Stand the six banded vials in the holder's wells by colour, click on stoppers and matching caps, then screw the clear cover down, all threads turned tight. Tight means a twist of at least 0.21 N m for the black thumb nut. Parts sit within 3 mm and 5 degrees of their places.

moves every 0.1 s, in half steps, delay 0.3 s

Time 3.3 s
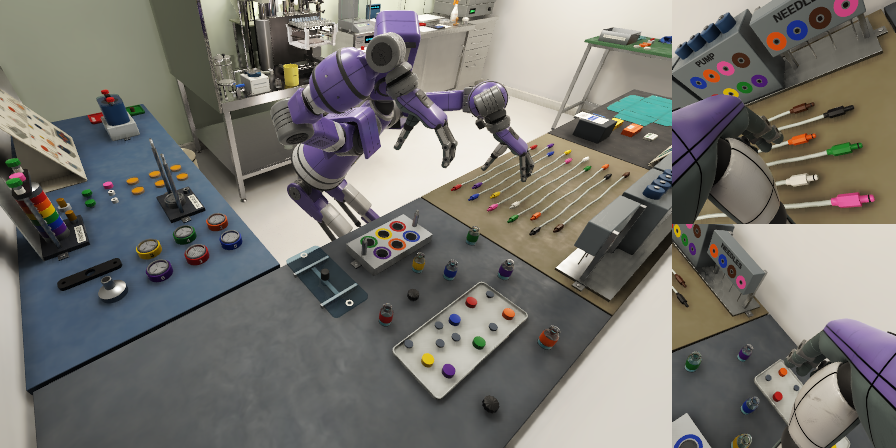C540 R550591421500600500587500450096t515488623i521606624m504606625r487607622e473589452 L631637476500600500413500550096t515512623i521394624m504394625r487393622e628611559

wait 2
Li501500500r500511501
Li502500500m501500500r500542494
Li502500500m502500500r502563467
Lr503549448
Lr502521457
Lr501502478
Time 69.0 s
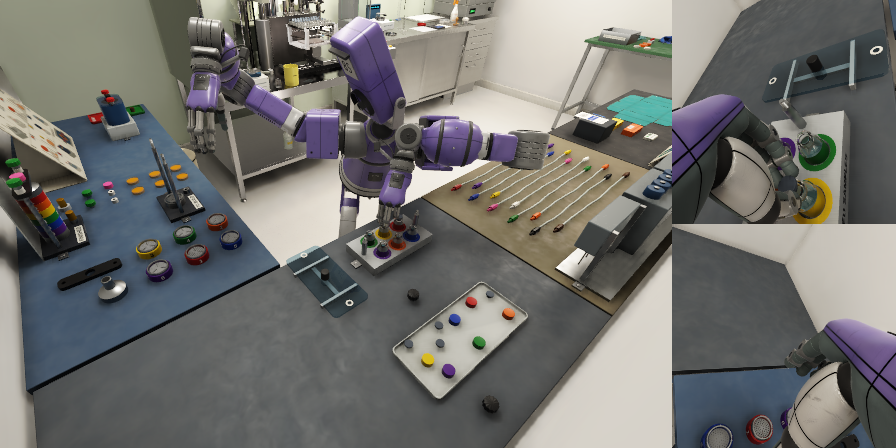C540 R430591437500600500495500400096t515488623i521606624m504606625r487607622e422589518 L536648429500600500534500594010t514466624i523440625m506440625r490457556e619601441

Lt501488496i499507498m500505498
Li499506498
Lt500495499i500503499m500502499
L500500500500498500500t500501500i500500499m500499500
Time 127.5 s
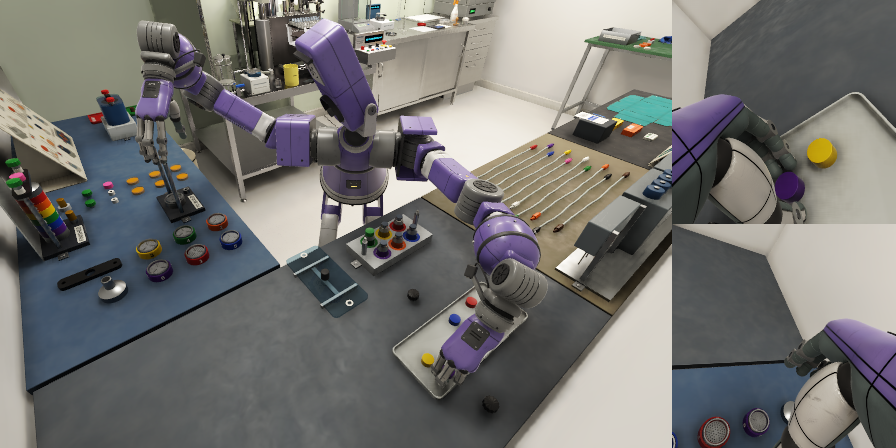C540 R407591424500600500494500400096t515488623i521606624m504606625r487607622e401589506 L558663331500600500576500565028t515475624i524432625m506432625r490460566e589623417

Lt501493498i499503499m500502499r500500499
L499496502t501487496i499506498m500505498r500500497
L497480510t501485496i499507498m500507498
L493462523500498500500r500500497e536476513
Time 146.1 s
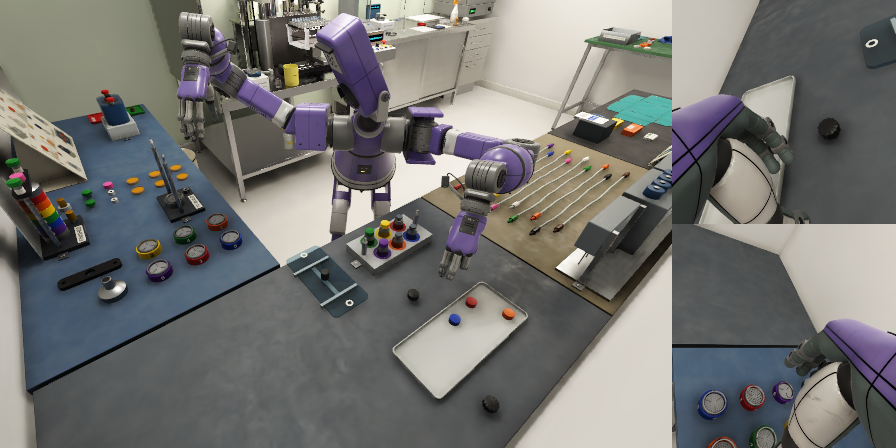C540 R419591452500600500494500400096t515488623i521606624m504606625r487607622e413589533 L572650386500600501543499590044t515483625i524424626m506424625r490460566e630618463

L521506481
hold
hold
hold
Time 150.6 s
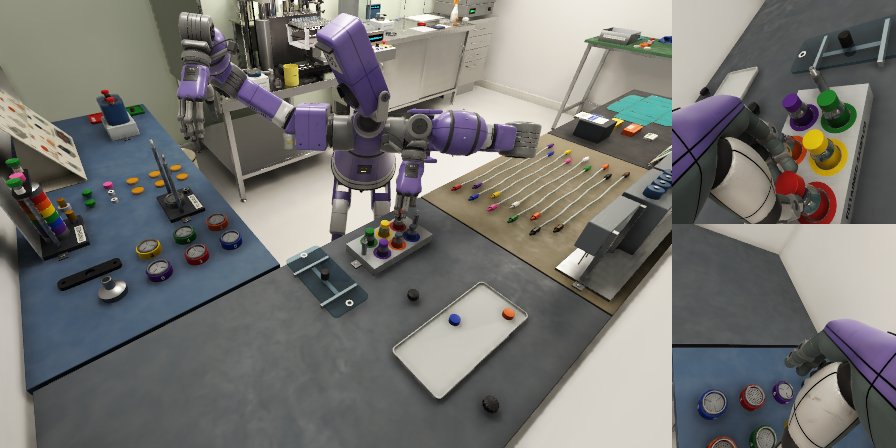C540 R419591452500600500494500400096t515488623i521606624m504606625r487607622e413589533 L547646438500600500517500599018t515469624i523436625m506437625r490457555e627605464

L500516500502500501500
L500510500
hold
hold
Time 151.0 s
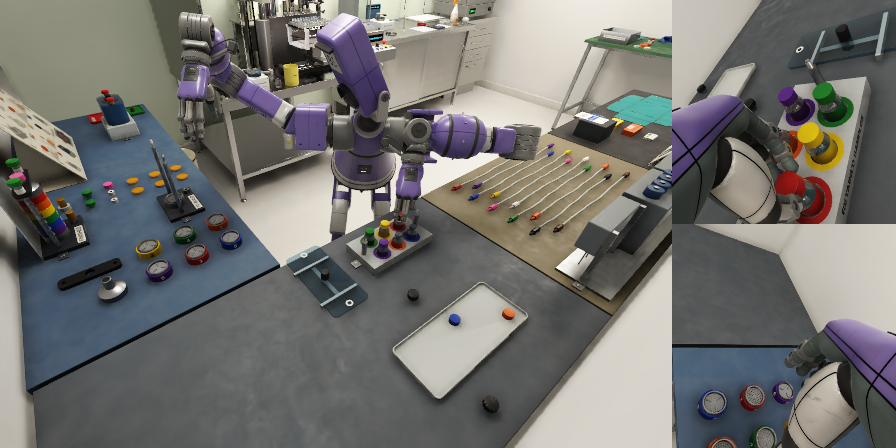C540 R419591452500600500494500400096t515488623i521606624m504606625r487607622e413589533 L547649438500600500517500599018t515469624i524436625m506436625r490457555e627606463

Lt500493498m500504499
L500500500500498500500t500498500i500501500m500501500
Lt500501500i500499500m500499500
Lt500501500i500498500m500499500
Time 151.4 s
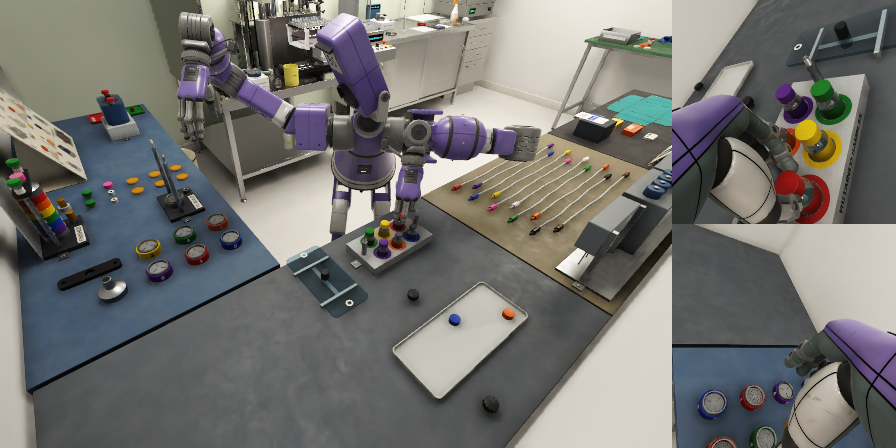C540 R419591452500600500494500400096t515488623i521606624m504606625r487607622e413589533 L547650438500600501517499599018t515469624i524436625m506436625r490457555e627607463

Lt500501500i500498500m500498500
L500498500500502500500t500502500i500498500m500497500
L500488500t500503500i500497500m500497500
L501478498t500504500i500498500r500501503
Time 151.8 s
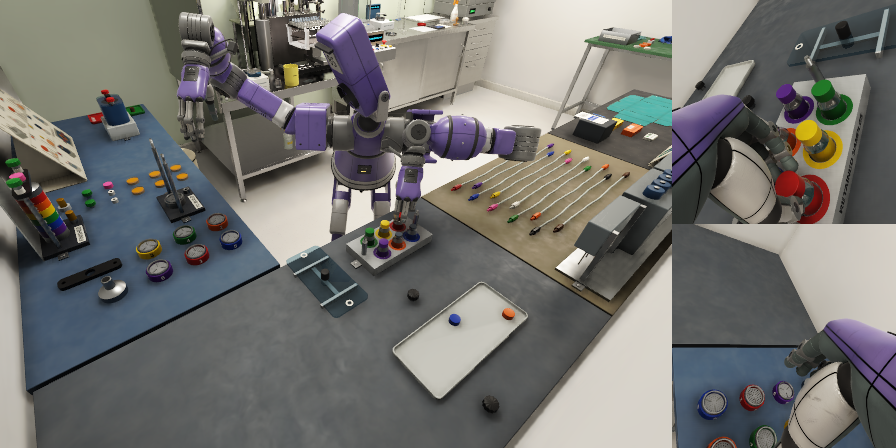C540 R419591452500600500494500400096t515488623i521606624m504606625r487607622e413589533 L547650438500600501516499599021t515471624i524434625m506435625r490457555e627607463

L500476494r500502506
L498484487m500499500r500503506
L497492476r500501506
L497498470t500501500r500500505
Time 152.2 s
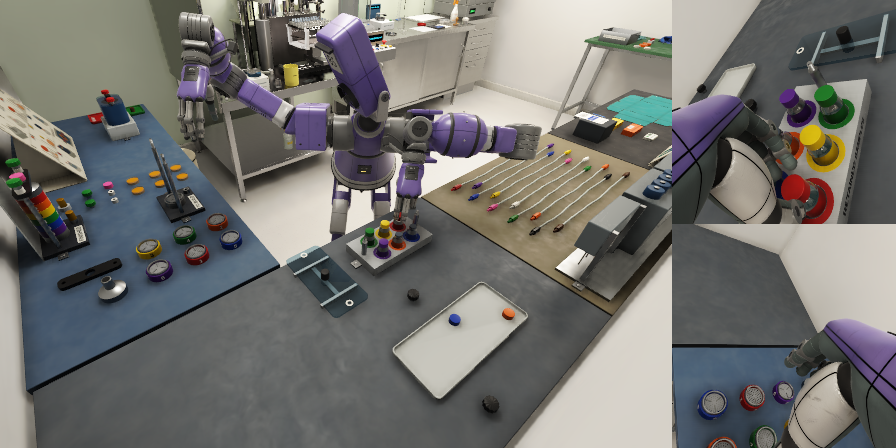C540 R419591452500600500494500400096t515488623i521606624m504606625r487607622e413589533 L547647438500600501517499599027t515474624i524431625m506432625r490458557e627606464

L498506474
L499512483
L499516491498500499500e501504498
L499520497e500500500
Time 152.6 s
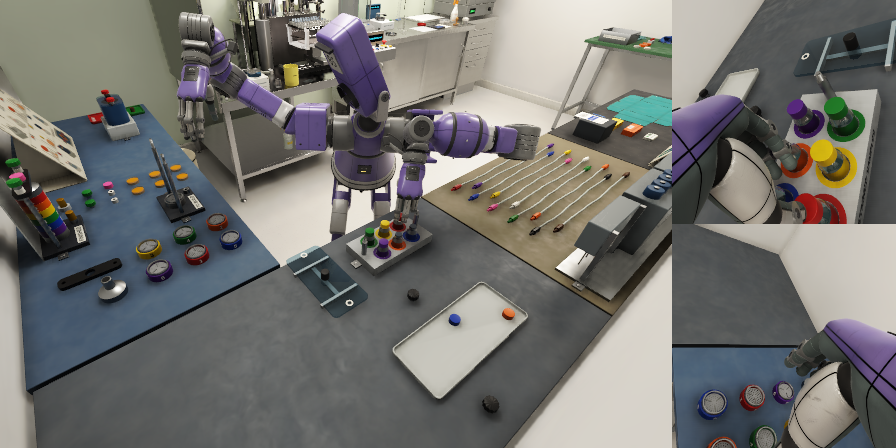C540 R419591451500600500494500400096t515488623i521606624m504606625r487607622e413589533 L546645433500600501517499599029t515475624i524431625m506431625r490460565e626606463

L500522500e499508497
L502528501e501510498
Lt502499501e503510499
hold
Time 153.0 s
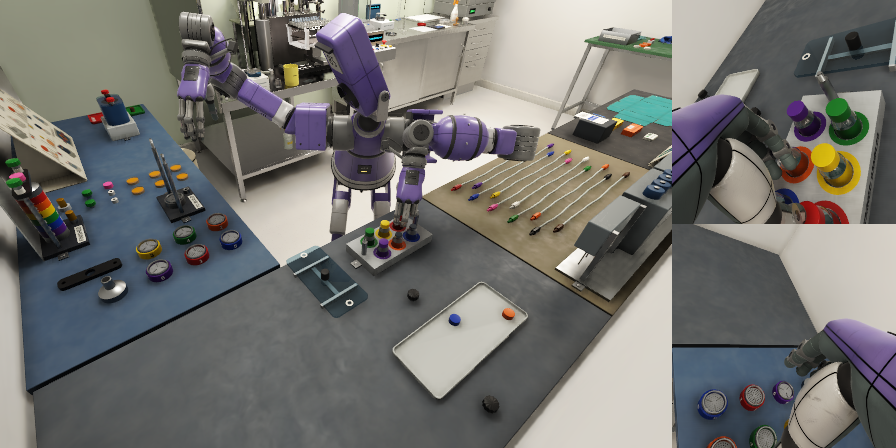C540 R419591452500600500494500400096t515488623i521606624m504606625r487607622e413589533 L546647431500600500517500599030t514476624i524431625m506431625r490459566e626606462

L503526499
Lt503500501
hold
hold
L505498491t503507501i499493500m500493500
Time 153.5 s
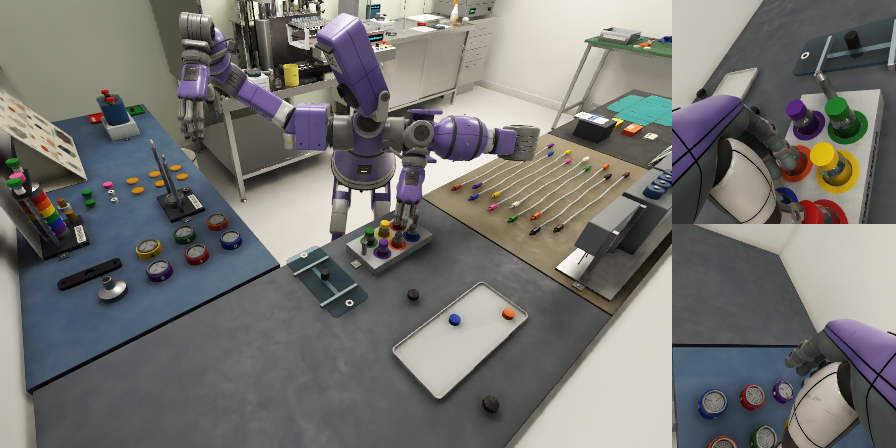C540 R419591452500600500494500400096t515488623i521606624m504606625r487607622e413589533 L546647431500600501517499599029t514476624i524431625m506431625r490459566e626607462

L510474476t503509501
L519470445i500494500
L530486424t499502500
L537504403e508518500
L540512393e505518497
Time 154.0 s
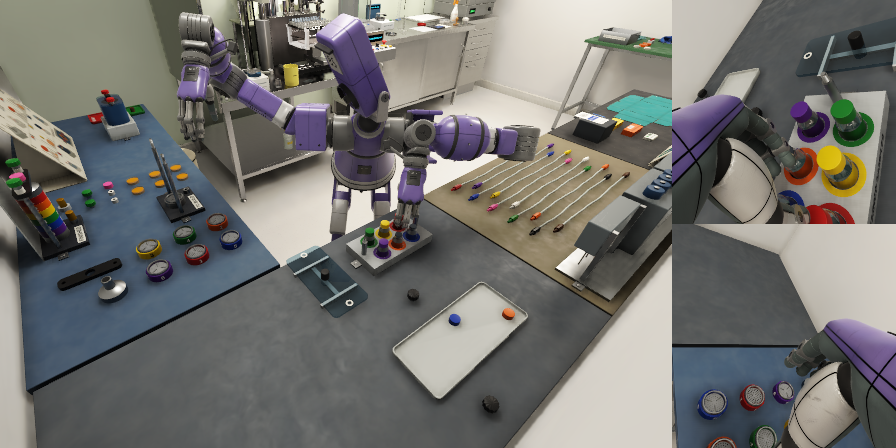C540 R419592451500600500494500400096t515488623i521606624m504606625r487607622e413589533 L547645429500600502517498599040t517481625i523426625m506426625r490459566e626606463

L540516393t499499500e499522491
L541518396e492518487
L542518394
L541516391
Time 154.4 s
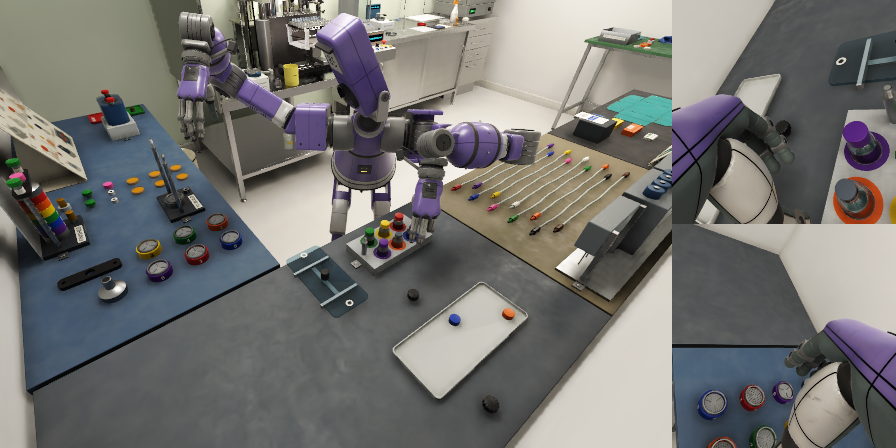C540 R419591451500600500494500400096t515488623i521606624m504606625r487607622e413589533 L554645410500600501517499599044t516483625i524424625m506424625r490459566e627609463

L541516391
L540516393
L535516402e461508471
L531514413
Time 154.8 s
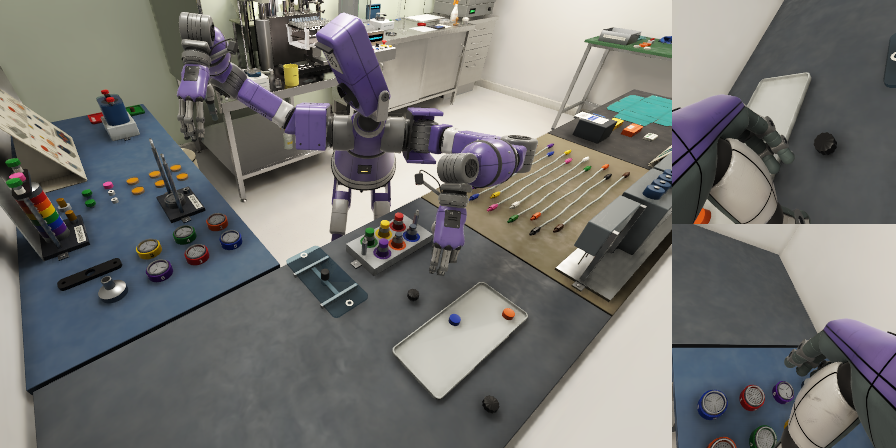C540 R419591452500600500494500400096t515488623i521606624m504606625r487607622e413589533 L563648388500600501517499599044t515483625i524424625m506424625r490459566e624613459

L522508436496500499500
L514506456
L507502477
hold
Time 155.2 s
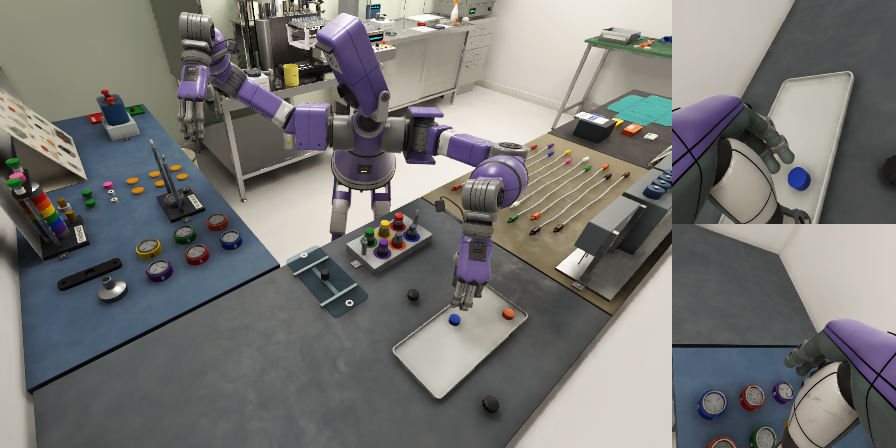C540 R419591451500600500494500400096t515488623i521606624m504606625r487607622e413589533 L571652367500600501517499599044t515483625i524424625m506424625r490459566e616616452

hold
hold
L492512500499500502500t500494499i500505500m500505500
L485526500
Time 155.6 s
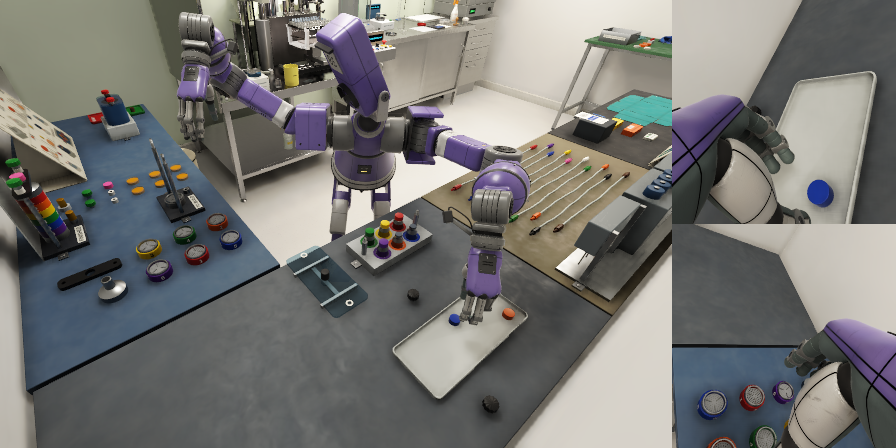C540 R419591451500600500494500400096t515488623i521606624m504606625r487607622e413589533 L573652361501600500517500599044t515483625i524424625m506424625r490459566e612617450

L484538499i500505500m500504500
L485542500t500497500i500501500
L492538500t500500501i500501500
L496528499t500498500i500502500m500502500
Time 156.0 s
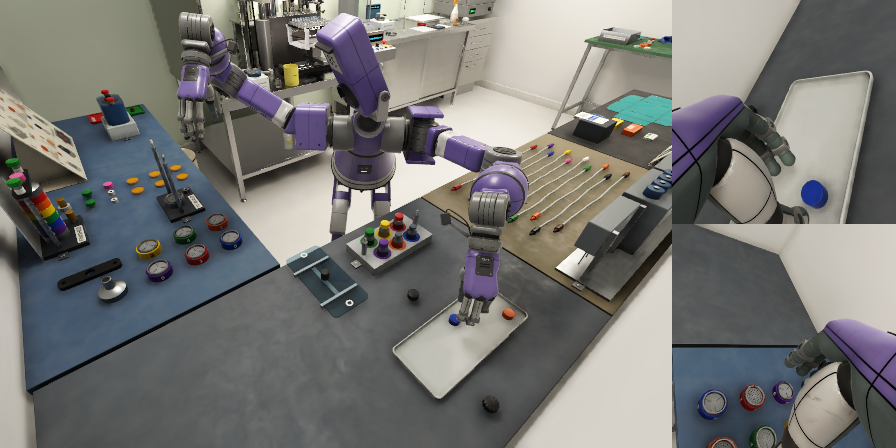C540 R419591452500600500494500400096t515488623i521606624m504606625r487607622e413589533 L571655361500600500517500599036t515478624i524427625m506428625r490459566e612618450

L500516500t499500500i500501500m500501500
hold
Lt500501500
hold
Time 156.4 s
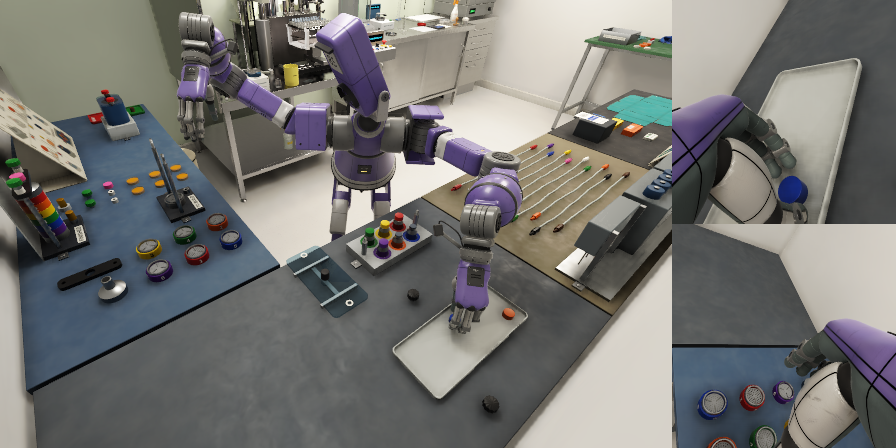C540 R419591451500600500494500400096t515488623i521606624m504606625r487607622e413589533 L569663361500600500517500599032t515476625i524430625m506430625r490459566e612622449

Lt500498500i500503500m500502500
L500500500500498500500t500495500i500505500m500505500
Li500505500
L500500500500498500500t500496500i500505500m500505500
Lt500499500i500501500m500501500
Lt501492498i499504499m500504499r500500499
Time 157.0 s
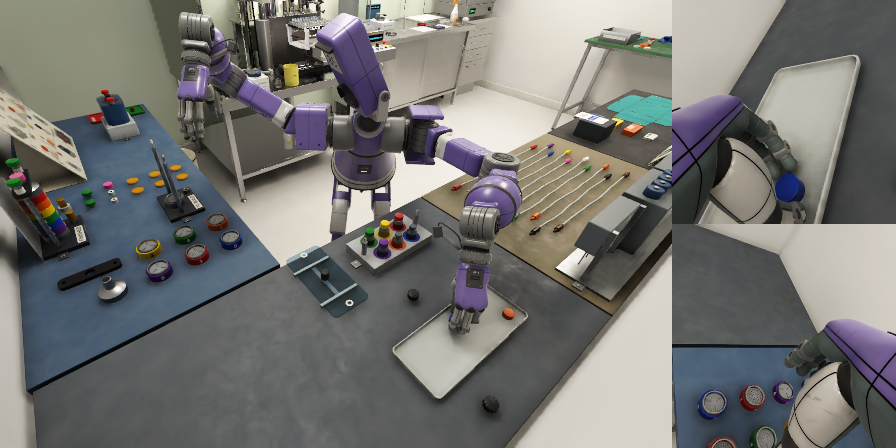C540 R419591451500600500494500400096t515488623i521606624m504606625r487607622e413589533 L569663361500600500517501599027t515474624i524433625m506432625r490459566e612622449

Lt501486496i499506498m500506497r500500497
L499496502t501484495i499508498m500508497
L499480510m500508497r500500497e508486507
L497462524t501485496r500500497e515476511
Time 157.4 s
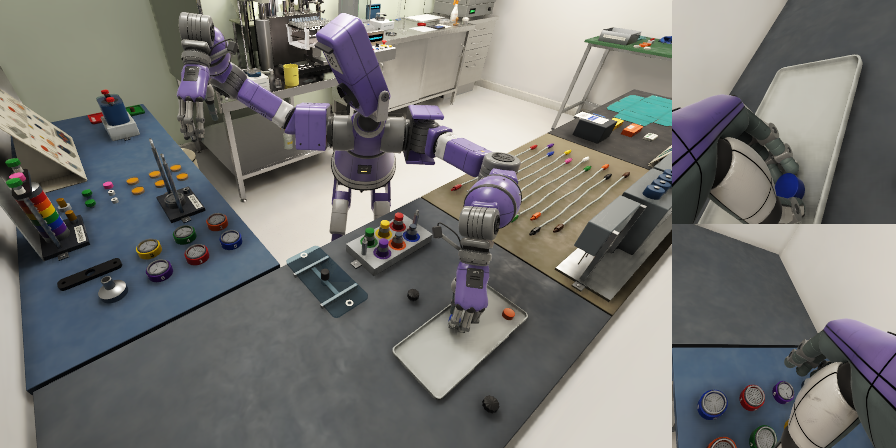C540 R419591452500600500494500400096t515488623i521606624m504606625r487607622e413589533 L569663361500600500516501599020t515471624i524436625m506436625r490459565e612622449

L488456557e535476523
L481458588r500500497e550478535
L476468610e556480541
L474472617502502501500t501487496r500499497e548482540
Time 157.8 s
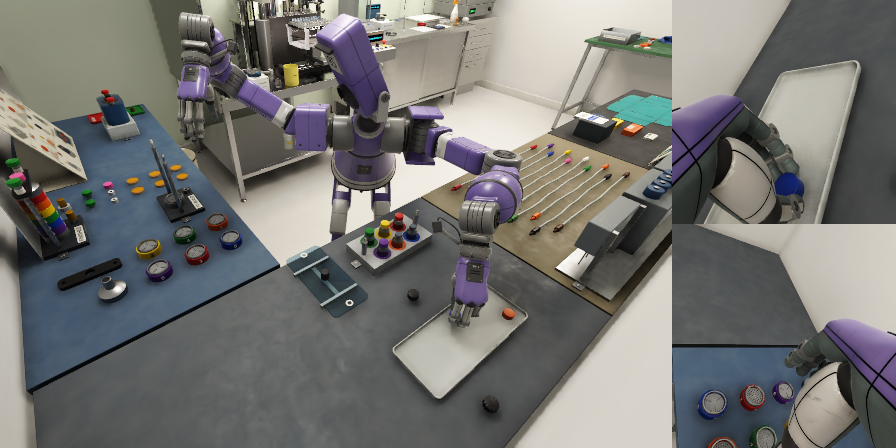C540 R419591451500600500494500400096t515488623i521606624m504606625r487607622e413589533 L569660363500600500516500599017t515469624i524438625m506436625r490459561e614619450

L472474623m500507497e546482542
L474474624t500488497i499506498r500499498e535482536
L472474621t500489497r500499499e528480532
L474476617m500506498
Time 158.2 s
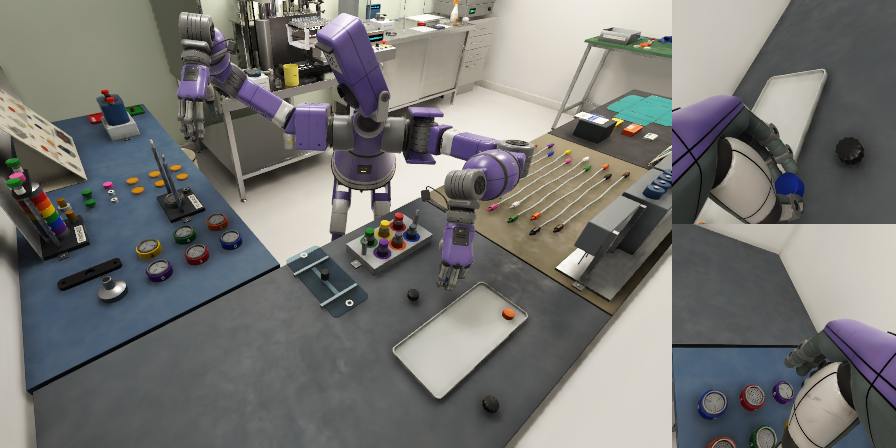C540 R419591452500600500494500400096t515488623i521606624m504606625r487607622e413589533 L564652384500600499516501599017t516469624i524438625m506436625r490459558e625615459

L475476612i499505498r500499499
L478482602
L483496574
L489508547t501487496
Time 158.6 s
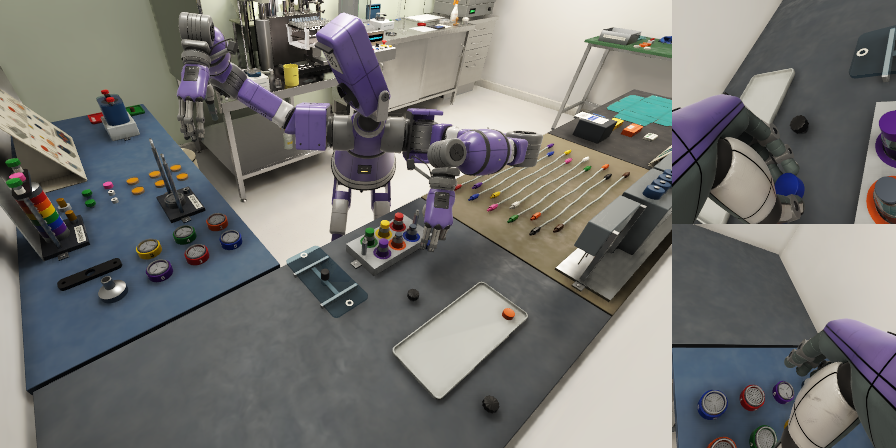C540 R419591452500600500494500400096t515488623i521606624m504606625r487607622e413589533 L559647409500600499517501599017t515470624i524438625m506437625r490458556e631611466

L495510522t501486496i499506499m499507498
Lm499508497
Li498507498
Lt501487496i498506498m500507497
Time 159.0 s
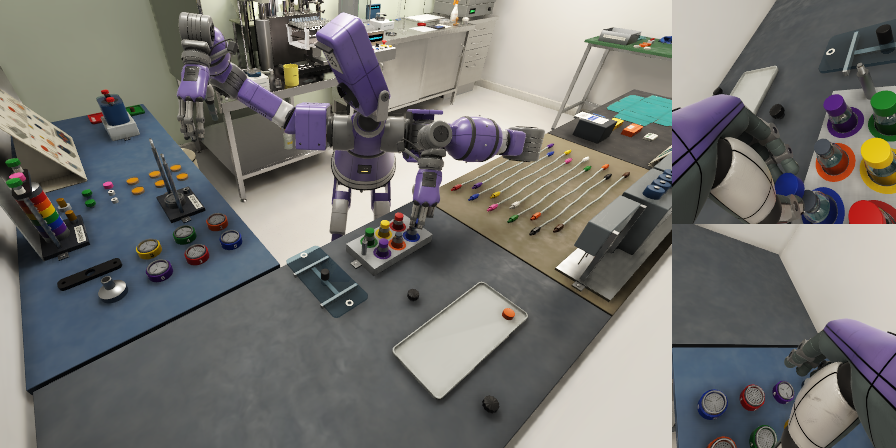C540 R419591452500600500494500400096t515488623i521606624m504606625r487607622e413589533 L555645426500600499517501599017t515470624i524438625m506436625r490457555e633610468

L498502499t501490497i499504498m500506498
L497510501503502499500m500505498
L497518501
L497520501t501486496i499506498m500507497e502502501
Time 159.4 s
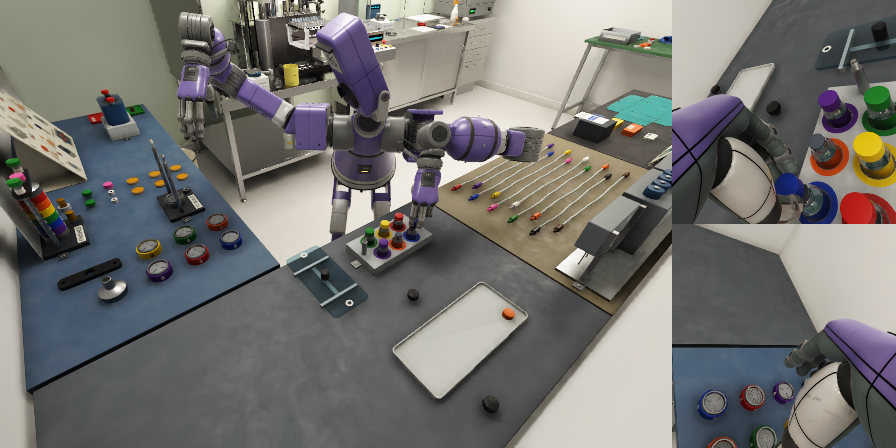C540 R419591451500600500494500400096t515488623i521606624m504606625r487607622e413589533 L555646427500600500517500599017t515469624i523438625m506437625r490457555e633610468

L498516499t501485495i499507498m500508497
L500508500
Lt501485495
hold
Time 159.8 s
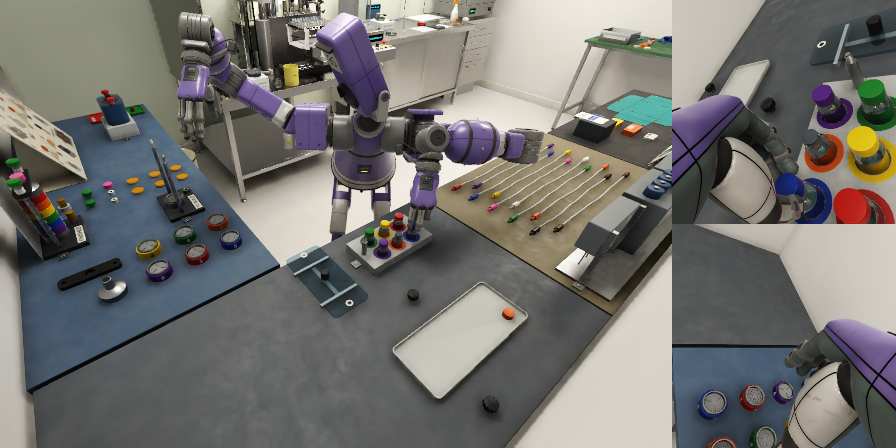C540 R419591451500600500494500400096t515488623i521606624m504606625r487607622e413589533 L555649427500600501518499598017t515469624i524438625m506437625r490457555e633611467

Li499508498
Lt500489497i499506499m500506498
Lt500496499i500502499m500502499
L500500500500498500500t500501500i500499500m500499500
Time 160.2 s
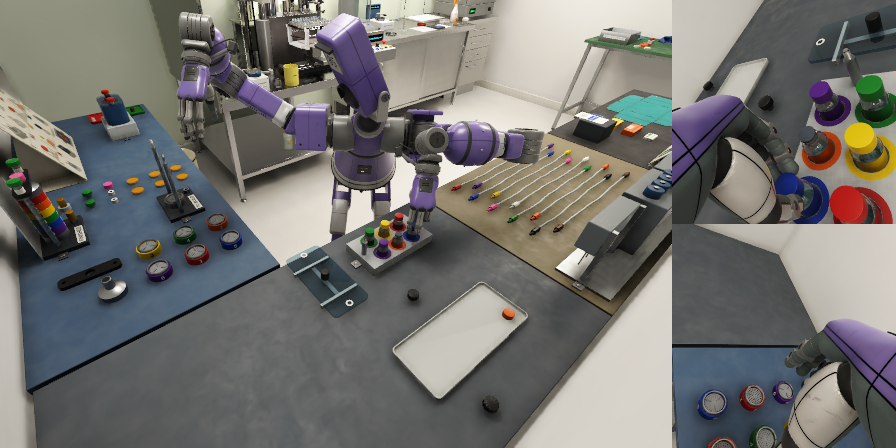C540 R419591452500600500494500400096t515488623i521606624m504606625r487607622e413589533 L555650427500600501517499598017t515469624i524438625m506437625r490457555e633611468

Lt500501500i500498500m500499500
Lt500501500i500498500m500498500
Lt500502500i500497500m500498500
L500498500500502500500t500503500i500497500m500497500
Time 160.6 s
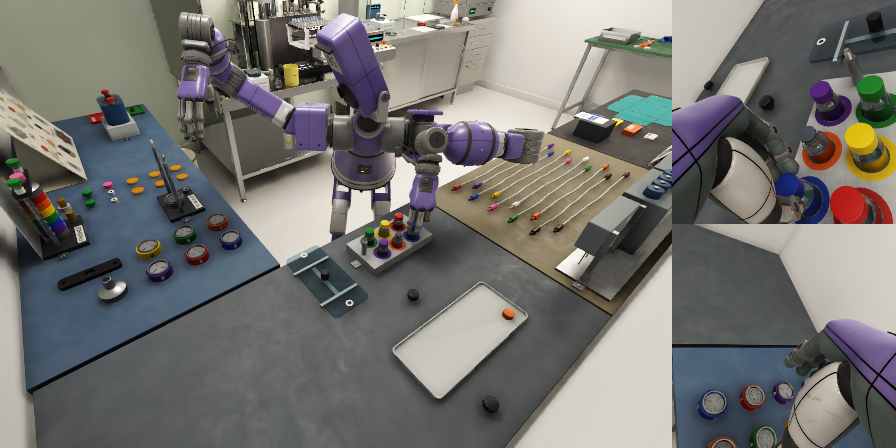C540 R419591452500600500494500400096t515488623i521606624m504606625r487607622e413589533 L555650427500600501517499599020t515471624i524437625m506435625r490457555e633611467

L500488500
L501480498t500502500i500498500m500498500r500502504
L500480494r500503506
L500486487t500501500r500503507
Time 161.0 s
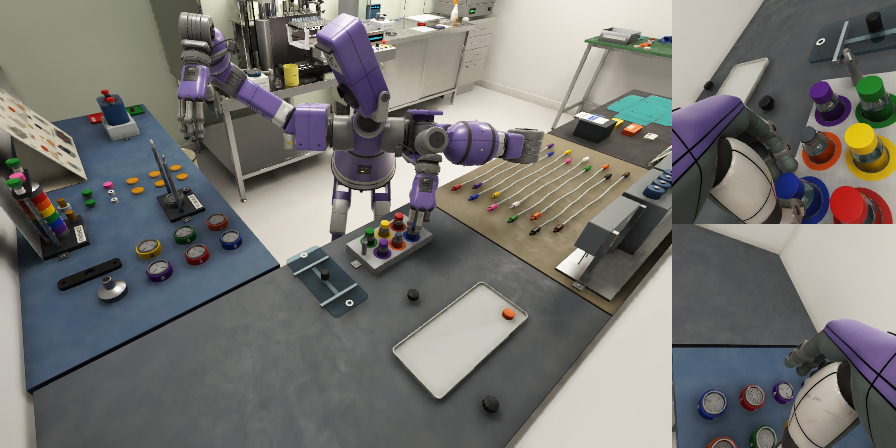C540 R419591451500600500494500400096t515488623i521606624m504606625r487607622e413589533 L555649427500600501517499598025t515473624i524433625m506432625r490457555e633611467

L499492477t500501500i499499500r500501506
L499498470
L498506474m501500500r500499502
L498512485
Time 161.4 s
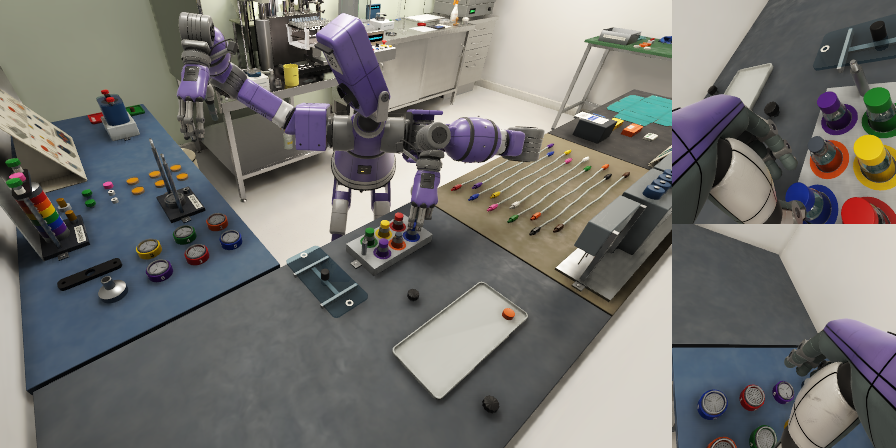C540 R419591452500600500494500400096t515488623i521606624m504606625r487607622e413589533 L555646425500600501517499598028t515475624i524432625m506431625r490460562e632609467

L500516494r500500501
L501518498
L500522500
L501528498t500501501
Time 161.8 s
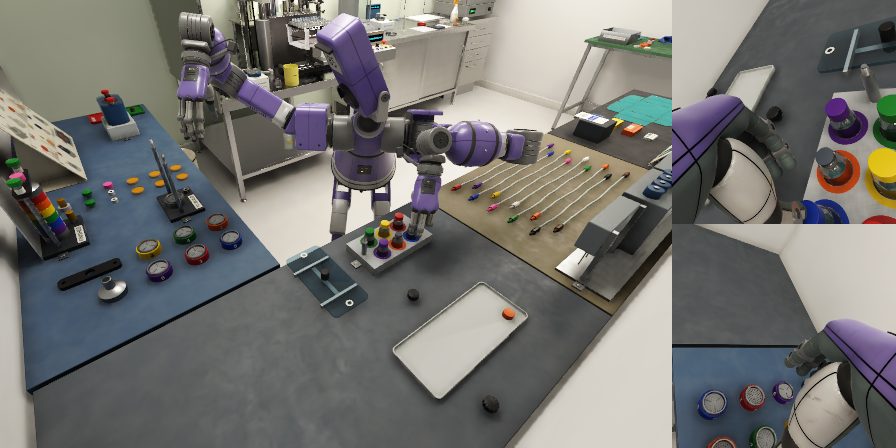C540 R419591451500600500494500400096t515488623i521606624m504606625r487607622e413589533 L554647421500600501518499598029t515475624i523431625m507431625r490460565e631610466

hold
hold
Lt501500501
L502528501
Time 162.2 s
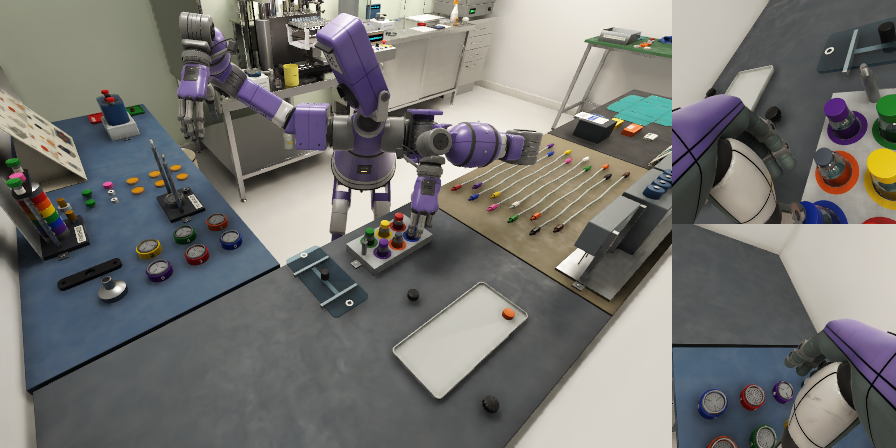C540 R419591452500600500494500400096t515488623i521606624m504606625r487607622e413589533 L554647420500600501518499598030t514476624i523431625m507431625r490460566e631611465

hold
Lt502500501
L505524497t502504501i500496500m500496500
L512506487498502499500t502509501i500493500m500493500
L523488474498504499500t502510501e510494514
L544486453498506499500t499509501
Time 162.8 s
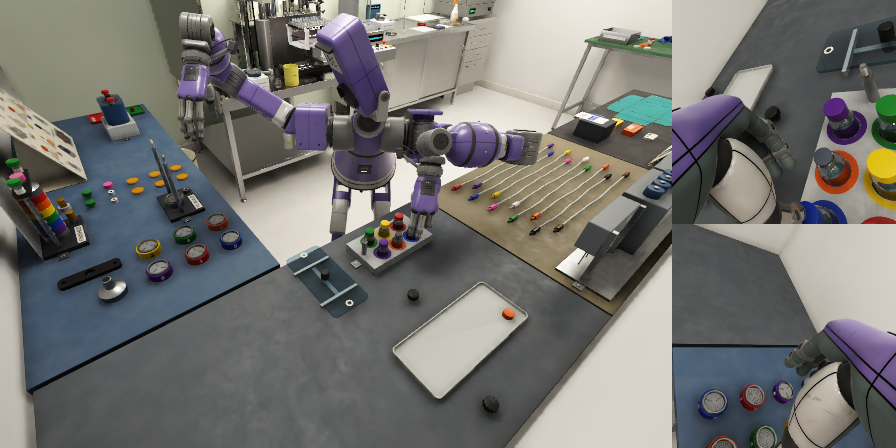C540 R419591452500600500494500400096t515488623i521606624m504606625r487607622e413589533 L554647421500600502518499598029t514476624i523431625m507431625r490460566e631611465

L560492435497508501500t499502500
L573502422497510501500t499498499
L576506417498510499500
L578508413498512499500t499498500
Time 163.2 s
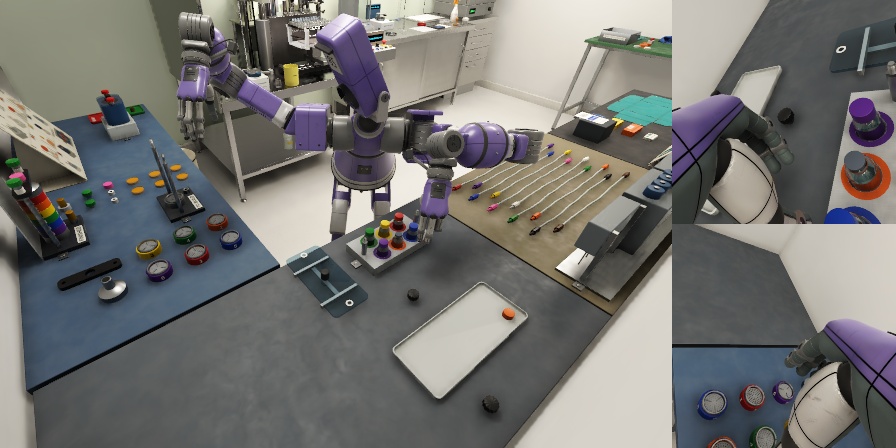C540 R419591452500600500494500400096t515488623i521606624m504606625r487607622e413589533 L561646413500600502521498598046t516486625i523424625m507424625r490460566e633611467

L574508416498512499500
L577508415498512499500e495506494
L579508414498510499500
L577508415498510499500
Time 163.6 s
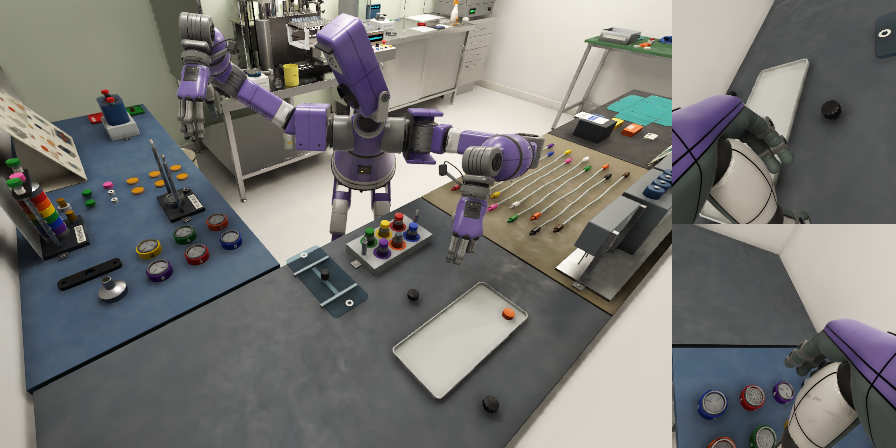C540 R419591452500600500494500400096t515488623i521606624m504606625r487607622e413589533 L576647396500600501529499596044t515483624i523424625m507424625r490460566e636616470

L577510415498512499500
L571510422498512499500
L561512433498508499500
L540516454498506499500
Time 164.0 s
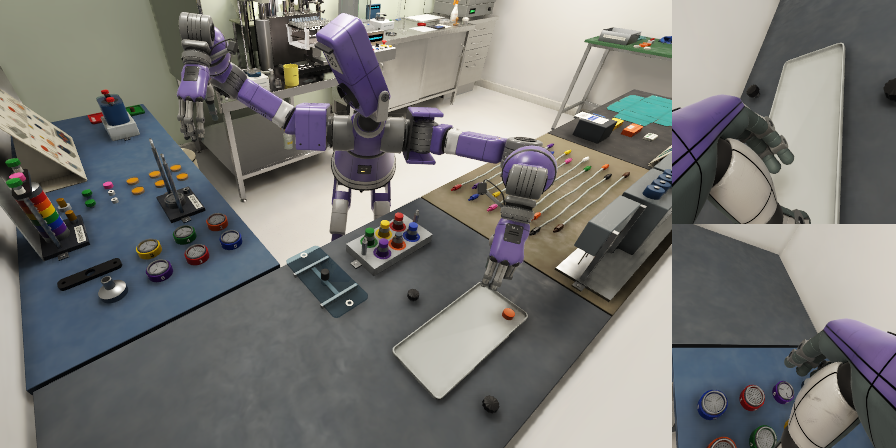C540 R419591452500600500494500400096t515488623i521606624m504606625r487607622e413589533 L593648378500600501536499593043t515483625i523424625m507424625r490460566e633617466

L524520472
L511514487
L503504497498500499500
hold
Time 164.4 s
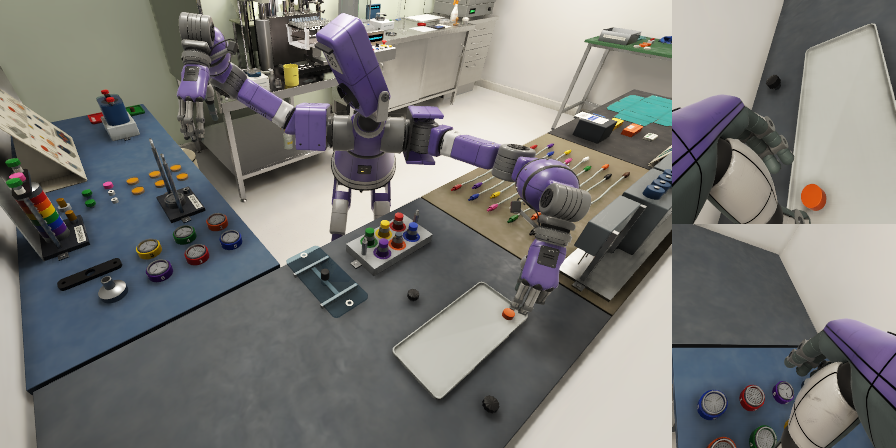C540 R419591451500600500494500400096t515488623i521606624m504606625r487607622e413589533 L604652366500600501542499591043t515483625i523424625m507424625r490460566e625619458

hold
L494514500t500497500i500502500m500503500
L489528503t500494500i500504500m500505500
L489538503i500504500
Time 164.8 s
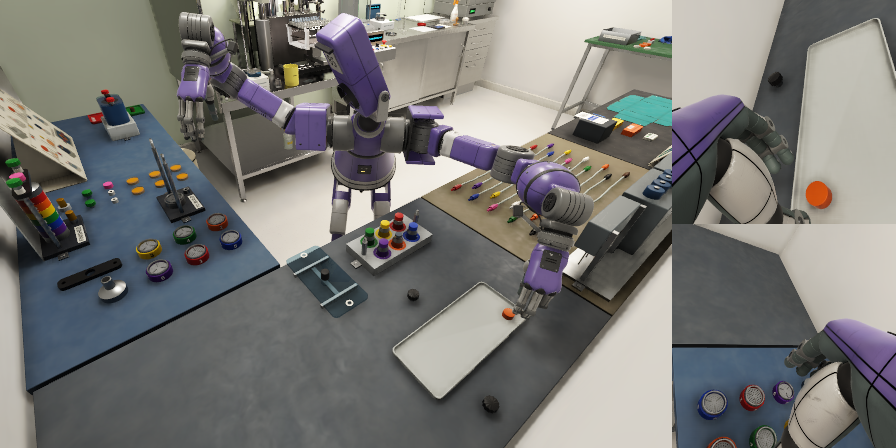C540 R419591452500600500494500400096t515488623i521606624m504606625r487607622e413589533 L605653365500600500542500591043t515483625i523424625m507424625r490460566e624620457

L489542503t500499500i500499500m500501500
L493538502t500494499i500502500m500503499r500500499
L497528501t500499500i500501500m500501500r500499500e505506504
L500514500t500496499m500502500
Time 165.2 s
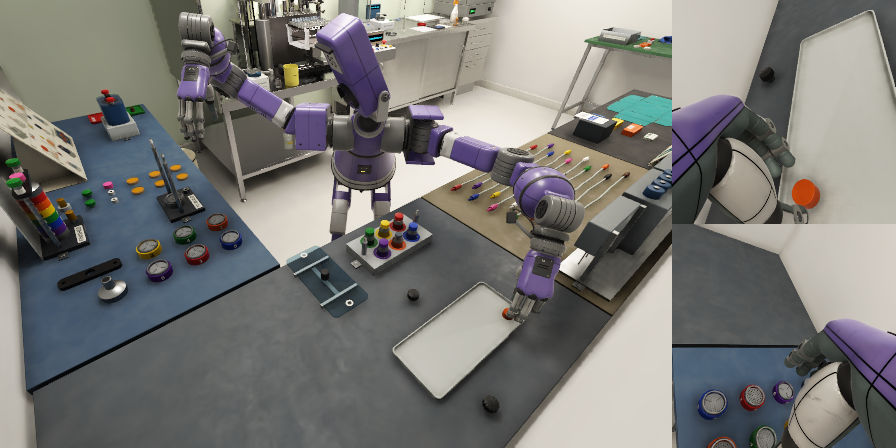C540 R419591452500600500494500400096t515488623i521606624m504606625r487607622e413589533 L603658365500600500542500591034t515478625i523428625m507429625r490460566e625622458

Lt500502500i500501500m500499500r500500501
hold
L500500500m500499500
Lt500498500i500501500m500502500
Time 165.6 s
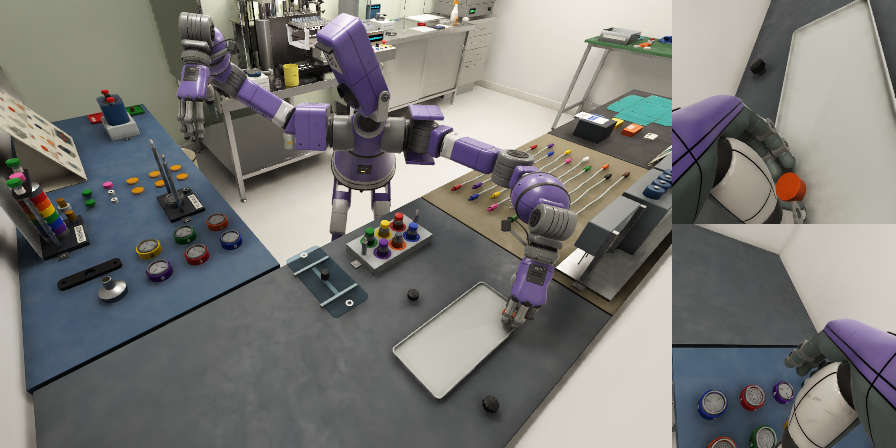C540 R419591452500600500494500400096t515488623i521606624m504606625r487607622e413589533 L602663365500600500542500591030t515474624i523428625m507430625r490459566e626624459

L500500500500498500500t500496500i500504500m500504500
Lt500496500m500504500
Lt500496500i500504500m500504500
Lt500496500i500504500m500504500
Li500504500
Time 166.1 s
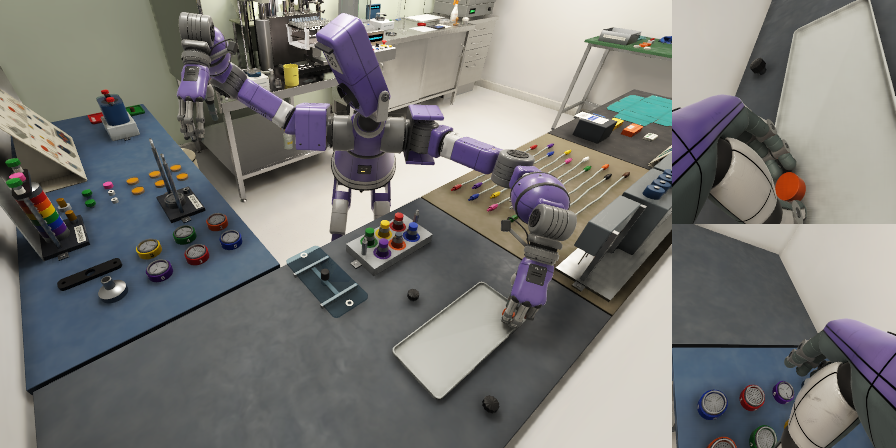C540 R419591452500600500494500400096t515488623i521606624m504606625r487607622e413589533 L602664365500600500541500591027t515474624i523432625m507432625r490460566e626624459

Lt500496499i500501500r500500499
L497496501t501489497i500503499m499504498r500500497
L491480508500498500500t501484495i499506498m499507497
L480464517i499507498r500500497
